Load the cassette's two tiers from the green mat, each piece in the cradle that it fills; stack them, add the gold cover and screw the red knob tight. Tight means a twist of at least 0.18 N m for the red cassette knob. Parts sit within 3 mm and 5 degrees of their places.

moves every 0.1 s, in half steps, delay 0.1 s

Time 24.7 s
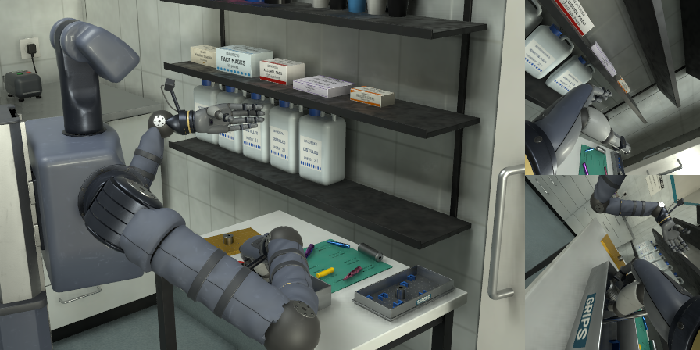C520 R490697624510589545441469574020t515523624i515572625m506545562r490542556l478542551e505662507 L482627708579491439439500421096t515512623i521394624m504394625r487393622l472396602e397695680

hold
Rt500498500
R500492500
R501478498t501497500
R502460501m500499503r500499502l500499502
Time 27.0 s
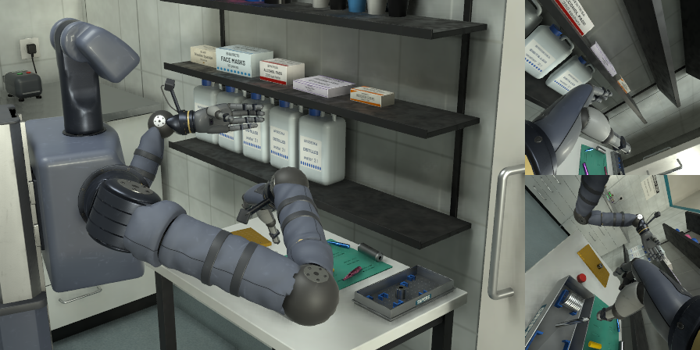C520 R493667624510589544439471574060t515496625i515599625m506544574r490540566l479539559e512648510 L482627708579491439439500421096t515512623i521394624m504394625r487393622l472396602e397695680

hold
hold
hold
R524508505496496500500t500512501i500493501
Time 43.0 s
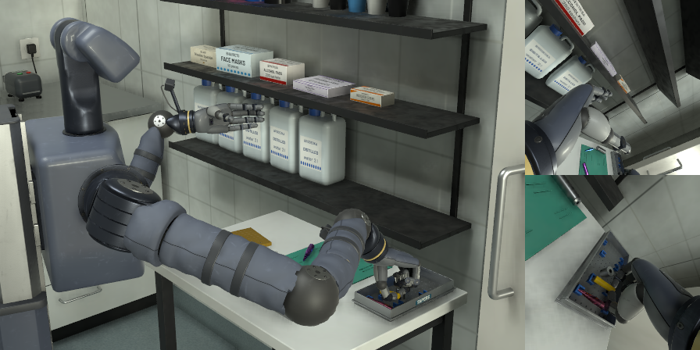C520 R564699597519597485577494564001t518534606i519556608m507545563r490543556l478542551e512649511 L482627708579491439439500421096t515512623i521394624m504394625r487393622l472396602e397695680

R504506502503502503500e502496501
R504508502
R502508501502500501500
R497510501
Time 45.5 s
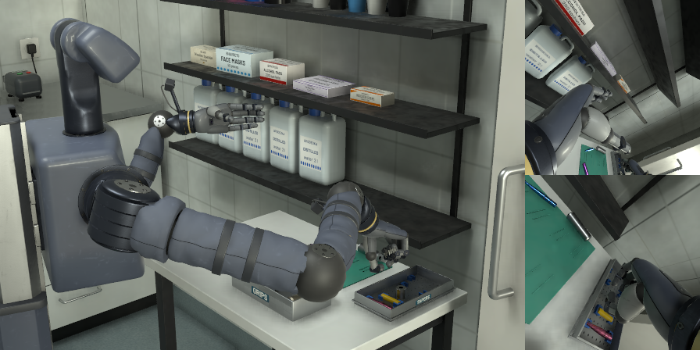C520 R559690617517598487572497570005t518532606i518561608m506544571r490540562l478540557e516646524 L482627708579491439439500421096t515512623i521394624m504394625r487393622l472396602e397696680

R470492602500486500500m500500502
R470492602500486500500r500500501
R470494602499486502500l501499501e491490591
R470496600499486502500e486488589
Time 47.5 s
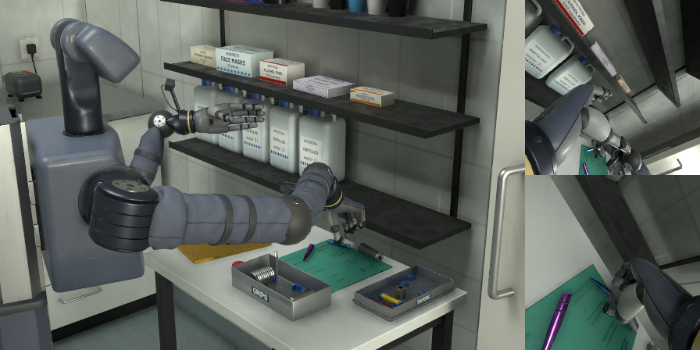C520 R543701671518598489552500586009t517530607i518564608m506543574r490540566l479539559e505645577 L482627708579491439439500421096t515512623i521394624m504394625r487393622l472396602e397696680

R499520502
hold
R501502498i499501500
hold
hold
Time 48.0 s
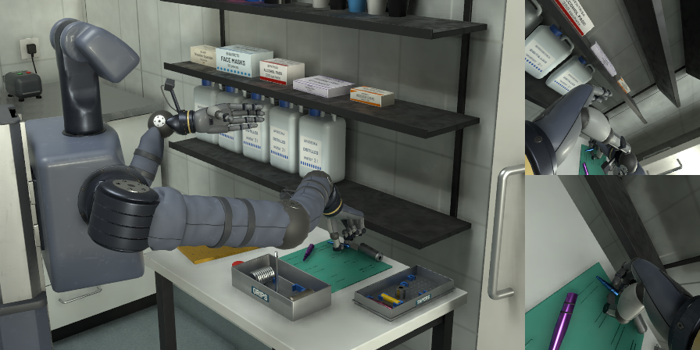C520 R543703671518598489552500586009t518530606i518564607m506543574r490540566l479539559e504647577 L482627708579491439439500421096t515512623i521394624m504394625r487393622l472396602e397696680

Rt500505500i500495500
hold
hold
Rt500502500i501495500
Ri501495500
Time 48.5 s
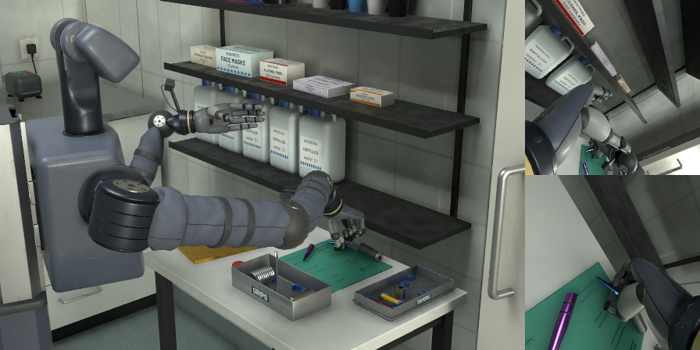C520 R543703671518598489552500586002t518534607i518560608m506543574r490540566l479539559e504647577 L482627708579491439439500421096t515512623i521394624m504394625r487393622l472396602e397696680

Rt500501500
Rt500498500i500499500
Rt500501498i500498499m500500499r500500499l500500499
R498502499t501504497i501496498m500500497r500500497l500500497
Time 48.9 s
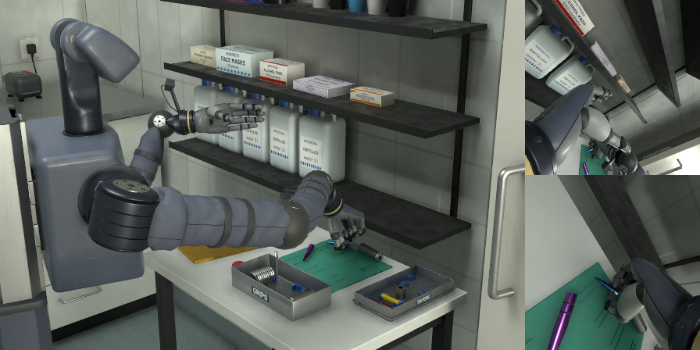C520 R543703671518598489552500585002t517534607i519557608m506543574r490540566l479539559e504647577 L482627708579491439439500421096t515512623i521394624m504394625r487393622l472396602e397696680

Rt501505497i501495497l501500497
R500490500t501505498i501494497m500500497r500500497
R501472498m500500497r500500497l501501498
R508458486498504499500m500500497l500500498
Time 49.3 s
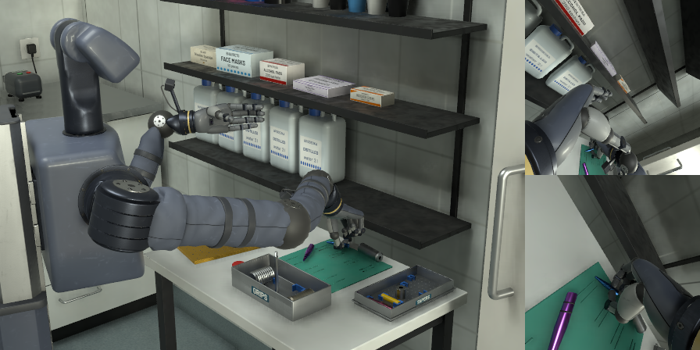C520 R543702671518598489552500586000t518535605i519556607m506543570r490540562l479539556e504647577 L482627708579491439439500421096t515512623i521394624m504394625r487393622l472396602e397696680

R521454465494508500500t500503499i501496498m500500497r500500497l500500498
R535458441490510503500t499501500i500498499m500500497r500501497l500500498e529468466
R546464424488512504500t499502500r500501498
R552470413486514503500m500501499r500502499l500501499
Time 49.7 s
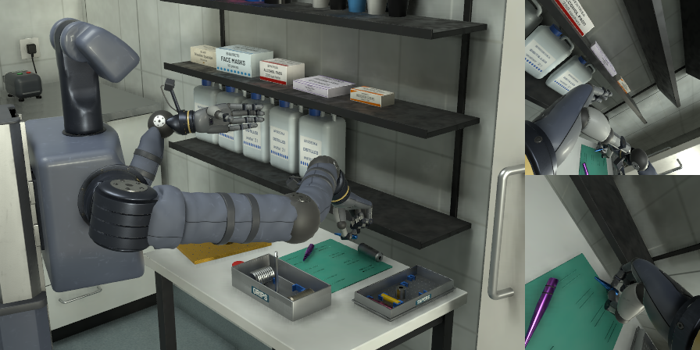C520 R548693661516597483557505582000t518535606i519556607m506544566r490540559l479540554e509641572 L482627709579491439439500421096t515512623i521394624m504394625r487393622l472396602e397695680

R555476408485516505500t500502499
R555482406485516505500t501503499i501497499
R556488404485516505500t501502499
R556492404486516507500m500500501l500500501e516484455
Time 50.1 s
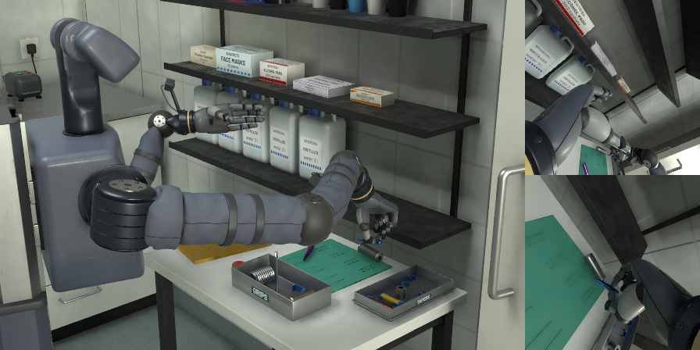C520 R559688641511595472566515574001t518535606i519556608m506544566r490542558l478541553e514638561 L482627708579491439439500421096t515512623i521394624m504394625r487393622l472396602e397695680

R556498404486516507500r500500501e514486460
R555506408487516506500t500503499e512490466
R552514415487514506500
R544524429488512504500
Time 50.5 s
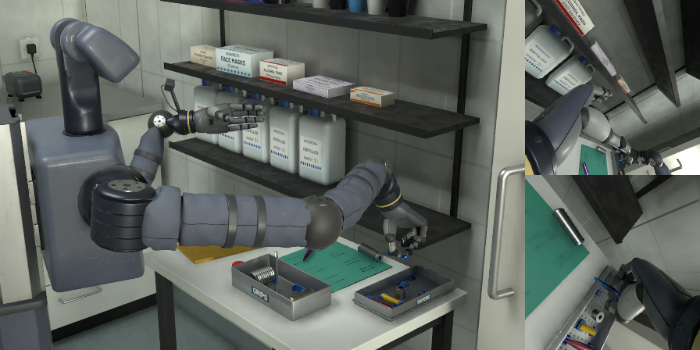C520 R572689618501592461573526563000t518535606i519556608m506544567r490542559l478541554e518635550 L482627708579491439439500421096t515512623i521394624m504394625r487393622l472396602e397696680

R531534446490510504500
R519540464l501500500
R510540485497504501500
R504530495
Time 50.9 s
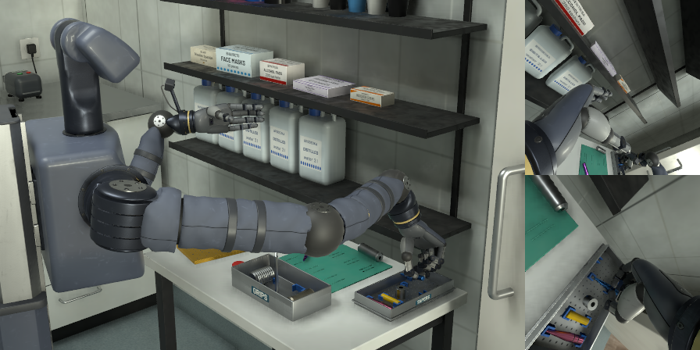C520 R577697610497590456576530558000t518535606i519556608m506544567r490542559l479541554e517638549 L482627708579491439439500421096t515512623i521394624m504394625r487393622l472396602e397696680

R500514500
hold
hold
R502502496504506502500
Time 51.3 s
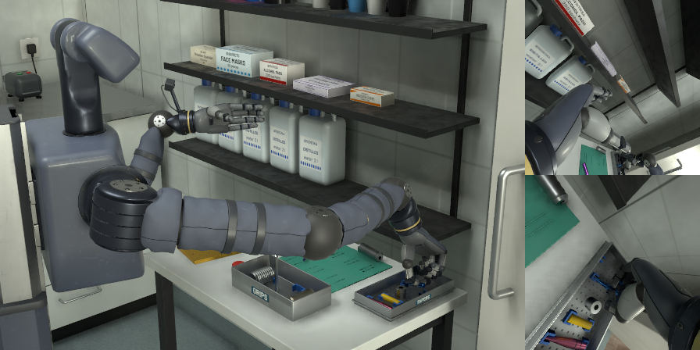C520 R577699610497590456576530557000t518535606i519556608m506544567r490542559l479541554e517639550 L482627708579491439439500421096t515512623i521394624m504394625r487393622l472396602e397696680

R504506495507512505500
R503508497507510505500
R502508501
R499510502
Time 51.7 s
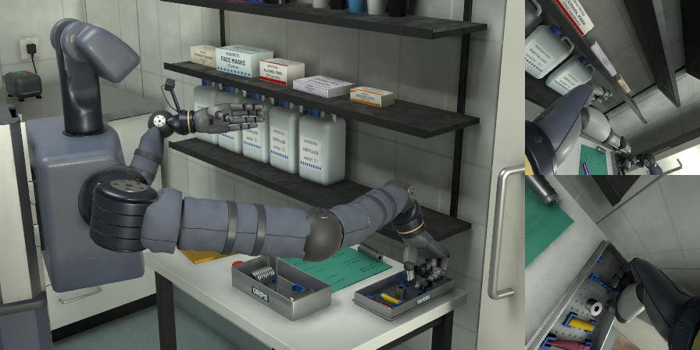C520 R577700609492591460579530554000t518535606i519556608m506544567r490542559l479541554e517640550 L482627708579491439439500421096t515512623i521394624m504394625r487393622l472396602e397696680

R497510501
hold
hold
hold
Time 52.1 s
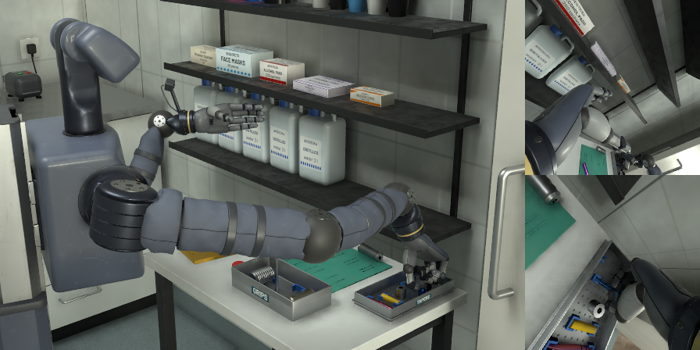C520 R577702609492591460579530554000t518535606i519556608m506544567r490542559l479541554e517641550 L482627708579491439439500421096t515512623i521394624m504394625r487393622l472396602e397696680

Rt500501500i500498499
Rt500499500i500499500
Rt500498500i500502500
Rt500497501i500503500
Rt500498501
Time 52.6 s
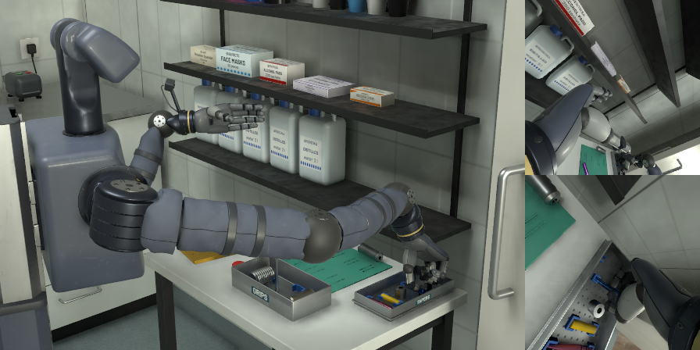C520 R577702609492591460579530554002t518534607i519556608m506544567r490542559l479541554e517641550 L482627708579491439439500421096t515512623i521394624m504394625r487393622l472396602e397696680

Rt500500499
R500492500t500501499i500501500
R500474500i500501500
R494462504500494500500i499502500m500500503r500500502l500500502
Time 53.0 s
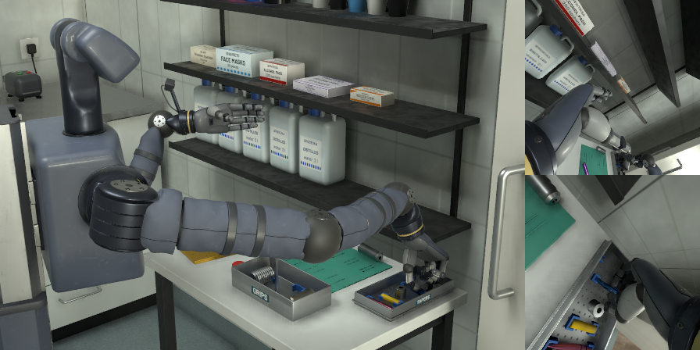C520 R577701609492591460579530554004t518533606i519559608m506544567r490542559l479541554e517641550 L482627708579491439439500421096t515512623i521394624m504394625r487393622l472396602e397696680

R481464514501480498500m500499505r500499504l500498503
R469472524502466494500m500499505r500499505e508486475
R459480533502456494500r500498503l500499503
R452484539504450495500m500500502r500500502
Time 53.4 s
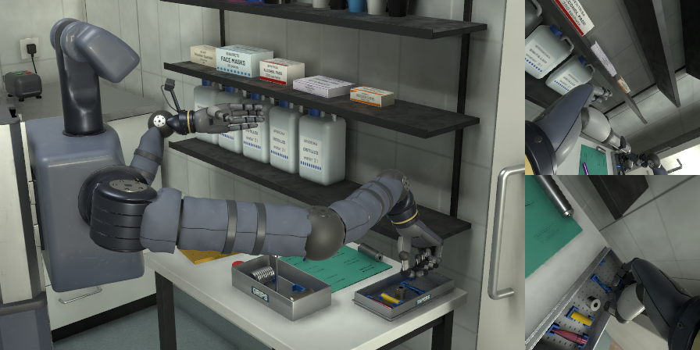C520 R574694612500592460571528564004t518533606i518561608m506543571r490541563l479539557e518638546 L482627708579491439439500421096t515512623i521394624m504394625r487393622l472396602e397695680

R445486545506444496500m500500502r500500502
R443488546507440494500l501500502
R440490547507438494500
R440492547508438497500
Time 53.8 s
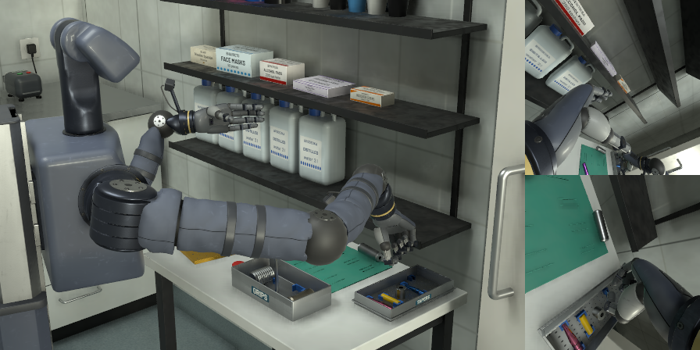C520 R563691622519592467540523589004t518533606i518561608m506543573r490540566l479539559e518638541 L482627708579491439439500421096t515512623i521394624m504394625r487393622l472396602e397695680

R441492550510436497500
R441494550510436497500e499504502
R442494548509438499500
R442494548508438501500
